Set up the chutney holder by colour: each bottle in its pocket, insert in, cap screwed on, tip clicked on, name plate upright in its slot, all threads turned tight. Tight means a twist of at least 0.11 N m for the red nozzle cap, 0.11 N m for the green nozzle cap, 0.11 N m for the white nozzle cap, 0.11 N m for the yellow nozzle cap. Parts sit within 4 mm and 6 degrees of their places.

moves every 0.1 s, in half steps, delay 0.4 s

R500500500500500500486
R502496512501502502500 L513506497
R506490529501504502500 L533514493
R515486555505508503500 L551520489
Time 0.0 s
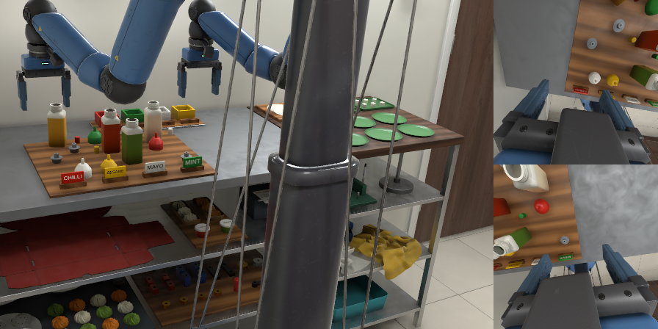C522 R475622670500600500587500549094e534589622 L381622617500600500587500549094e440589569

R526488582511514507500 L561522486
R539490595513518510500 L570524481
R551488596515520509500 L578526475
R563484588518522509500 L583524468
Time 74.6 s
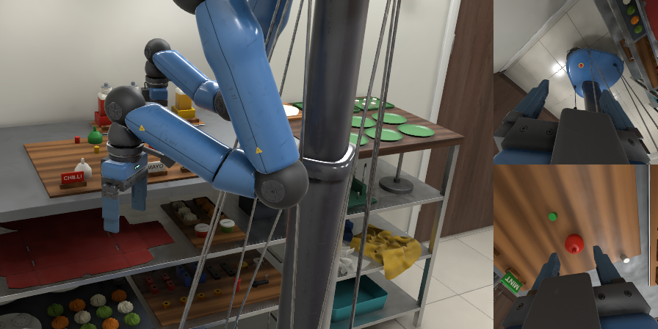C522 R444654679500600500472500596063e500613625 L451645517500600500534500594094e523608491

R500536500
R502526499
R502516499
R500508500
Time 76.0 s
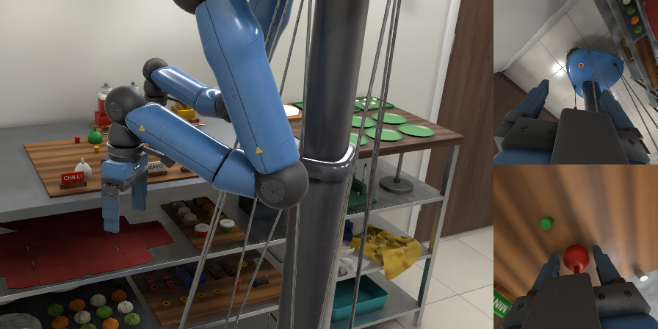C522 R443668678501600500472500596054e502614624 L451645517500600500534500594094e523608491

R501480502500500500496
R505458509501500502500
R514438533504498505500
R522428557505494506500
R527428579507492505500
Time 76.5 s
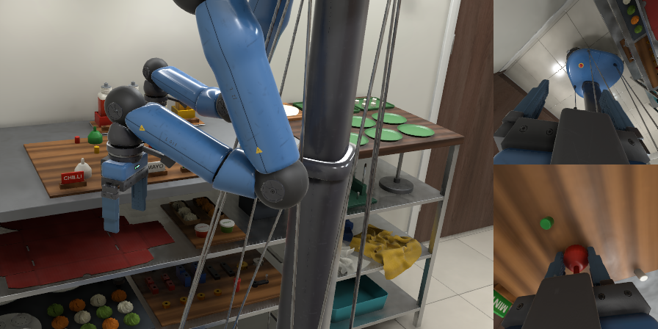C522 R444667678501600500472500596043e501614624 L451645517500600500534500594094e523608491

R530434592509492505500
R532440598511492504500
R533442600511492501500
R536446600508492501500
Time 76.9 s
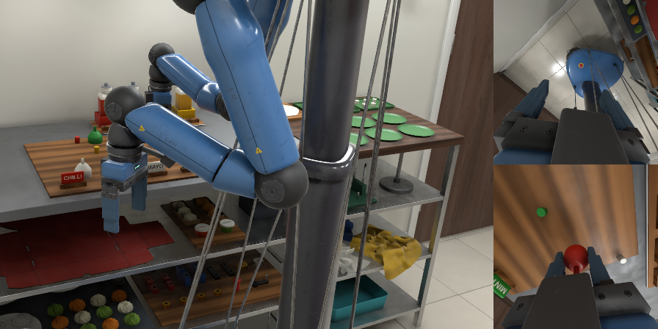C522 R447653687497600503469496595043e501612629 L451645516500600500534500594094e523608491

R540450599506490498500
R547452598502490496500
R552454594499490496500
R560456591498490494500
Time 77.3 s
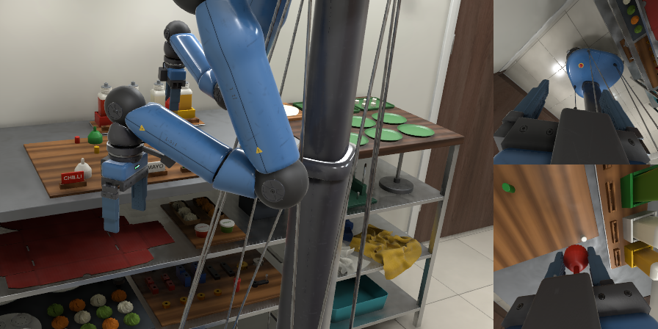C522 R454640709494599510463488592043e498607642 L451645517500600500534500594094e523608491

R566458586494492492500
R576462577492492494500
R586468566491492495500
R585486546492494496500
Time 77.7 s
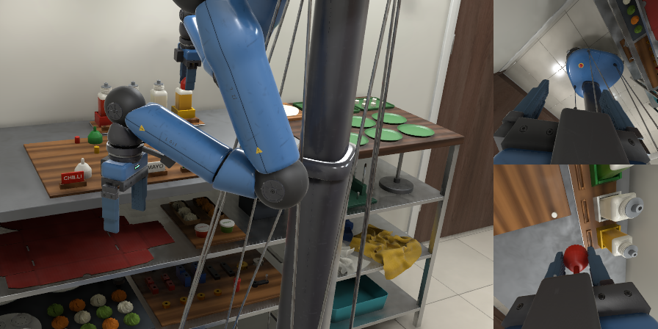C522 R465630731496599510456489589043e498598658 L451645517500600500534500594094e523608491

R576502526495496497500
R549520509
R521528501
R504520499
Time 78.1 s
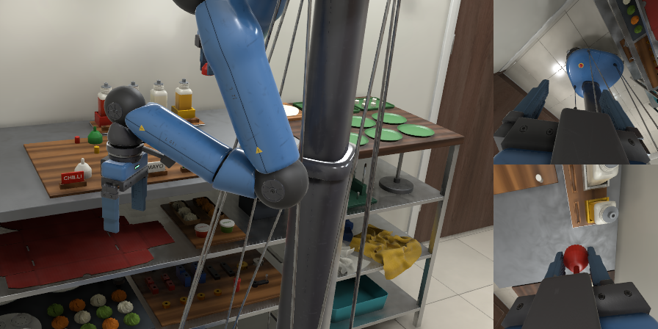C522 R482622747500600503450497587043e504587672 L451645517500600500534500594094e523608491

R500506500500500500500
hold
hold
B500500501
